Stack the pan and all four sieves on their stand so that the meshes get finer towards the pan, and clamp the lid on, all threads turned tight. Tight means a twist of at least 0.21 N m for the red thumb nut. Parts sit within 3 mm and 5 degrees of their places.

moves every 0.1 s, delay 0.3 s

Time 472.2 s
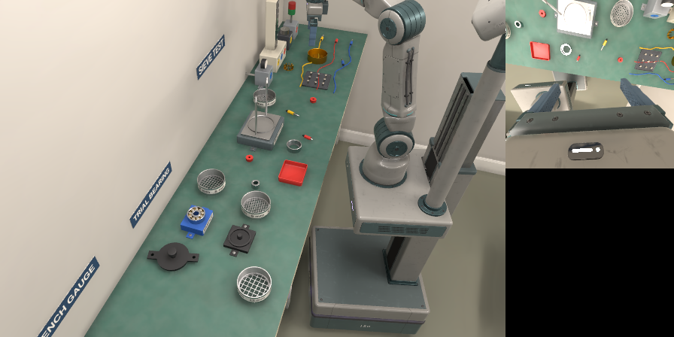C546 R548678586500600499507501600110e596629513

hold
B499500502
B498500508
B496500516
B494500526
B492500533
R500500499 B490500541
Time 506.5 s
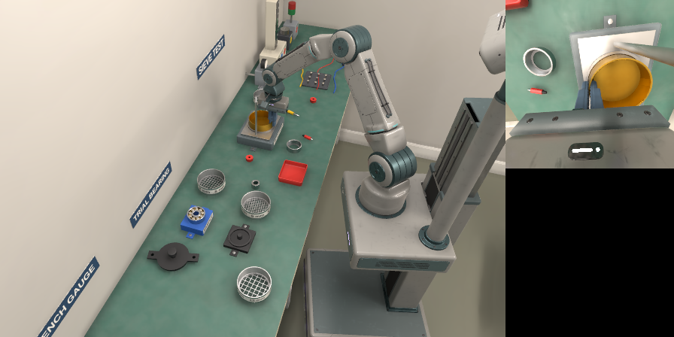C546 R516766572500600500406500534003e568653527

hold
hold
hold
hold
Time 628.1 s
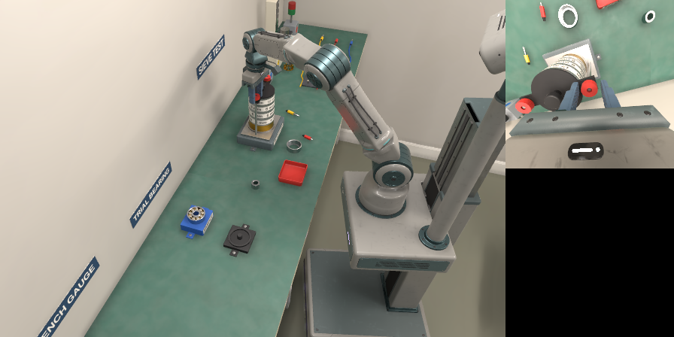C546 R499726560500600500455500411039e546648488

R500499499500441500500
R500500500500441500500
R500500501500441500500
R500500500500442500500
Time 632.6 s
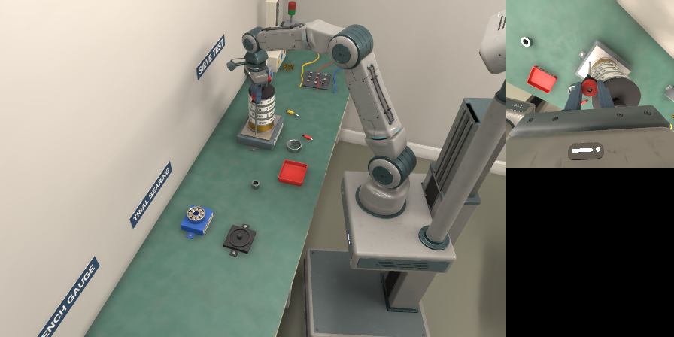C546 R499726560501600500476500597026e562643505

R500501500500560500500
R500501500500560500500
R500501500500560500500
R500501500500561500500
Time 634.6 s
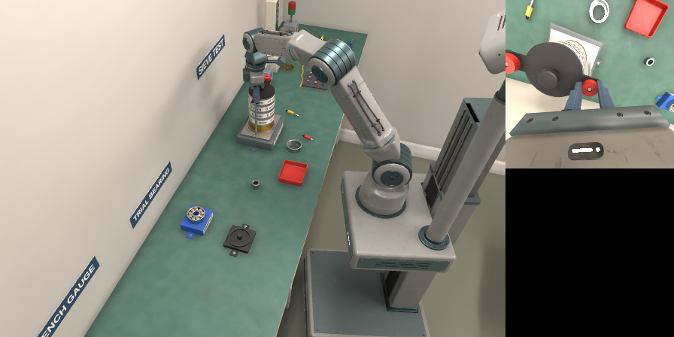C546 R499726561500600500504500400026e549646491

R500501499500515500500
R500501499500508500500
hold
hold
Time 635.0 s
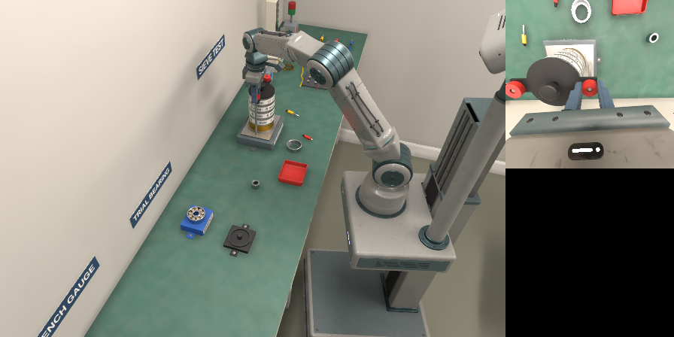C546 R499726561500600500470500405026e547647490

R500501499500501500518
hold
hold
hold
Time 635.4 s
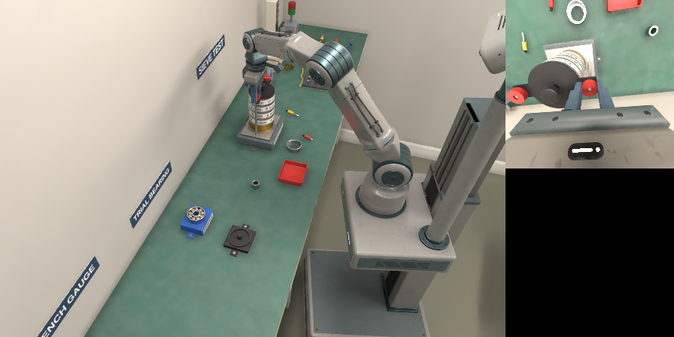C546 R499726561500600500464500407026e547647489

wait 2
R500494500
R500486501500498500500
R501478503500492500500
R503475507500485500500
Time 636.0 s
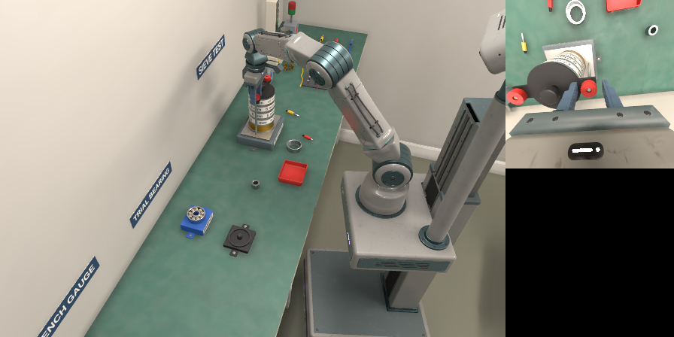C546 R499726560500600500463500407044e547647489

R507477519500476500500
R511482532500467500500
R513490540500457500500
R514496542500451500500
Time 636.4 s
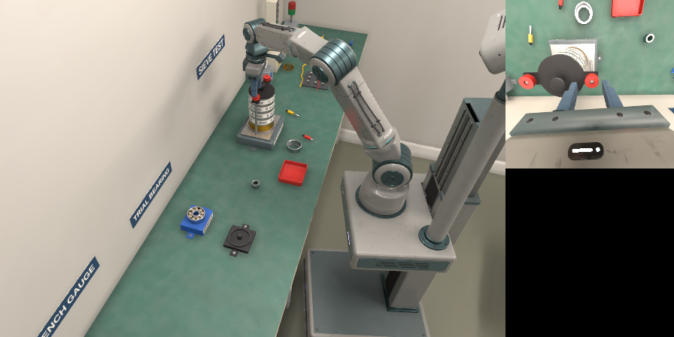C546 R500717562500600500478500403044e549646490

R514501541500453500500
R514506540500460500500
R511514533500470500500
R508520524500479500500
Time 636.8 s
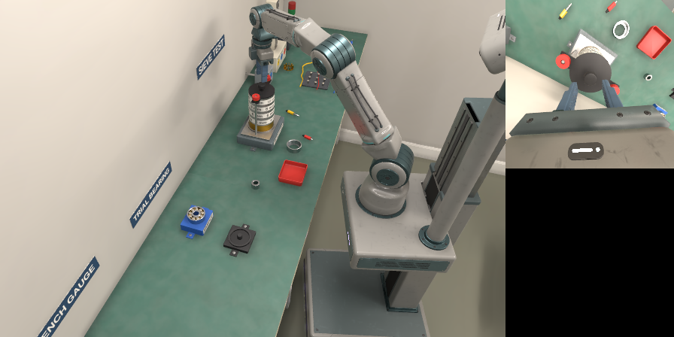C546 R505713579499600500539500408044e551648502

R504523512500489500500
R502521504
R500516500
R500511500501500500460
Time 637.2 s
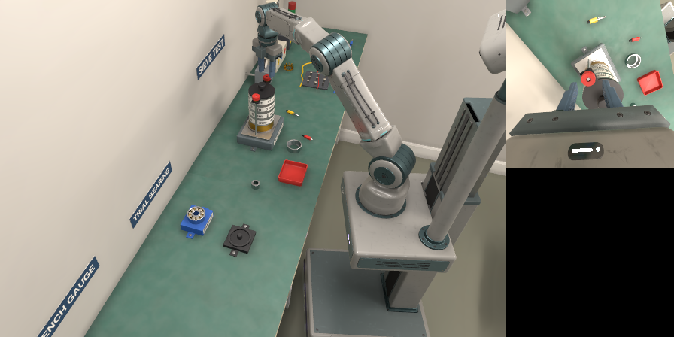C546 R510719591500600499571500430044e551653514

R500506500500500500460
R500502500500500500462
R500500499
hold
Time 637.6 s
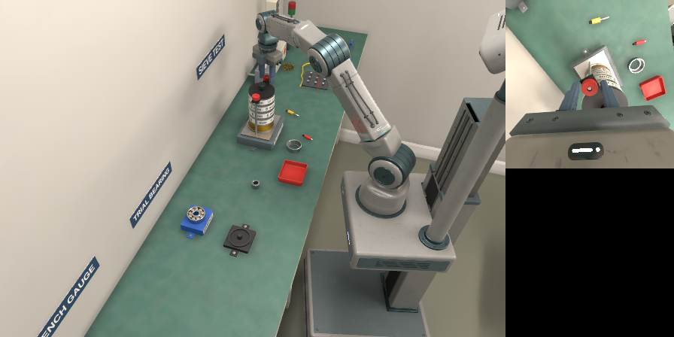C546 R510726592500600500572500431027e551655515

hold
R500500499500507500500
R500500499500514500500
R500500499500520500500
R500500499500523500500
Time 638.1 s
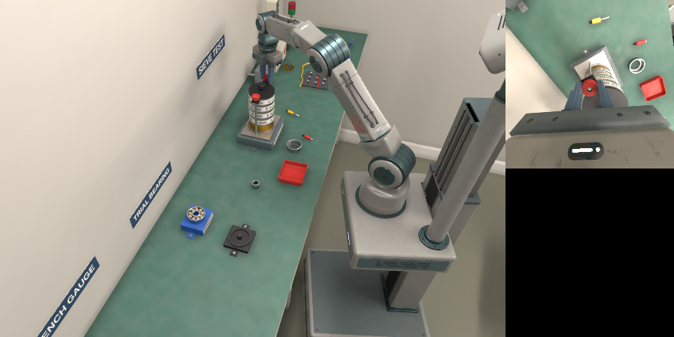C546 R510726592500600500572500431026e551655515

R500500499500525500500
R500500499500525500500
R500500499500525500500
R500500499500526500500
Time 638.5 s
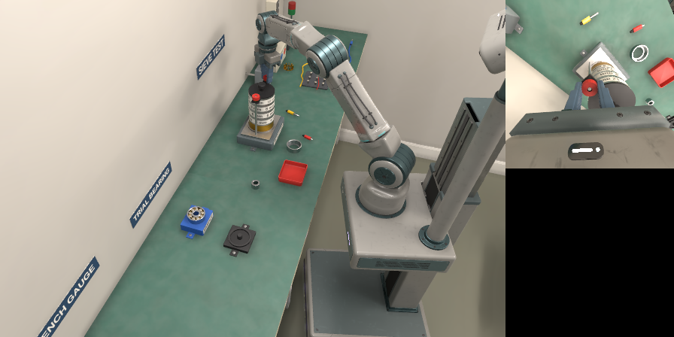C546 R510726592500600500549500413026e549655514

R500500499500526500500
R500500499500525500500
R500500499500525500500
R500500499500524500500
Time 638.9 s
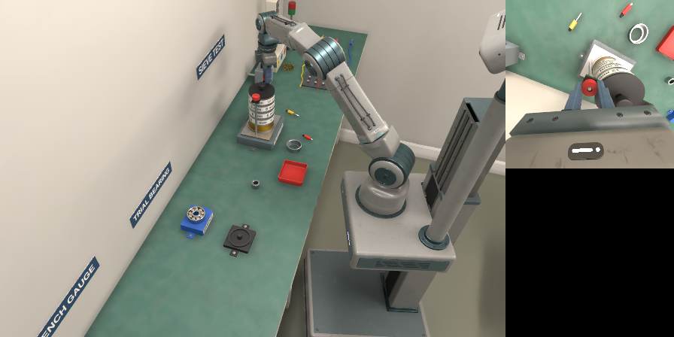C546 R510726592500600500515500401026e547656513

R500500499500520500500
R500500499500514500500
R500500499500508500500
hold
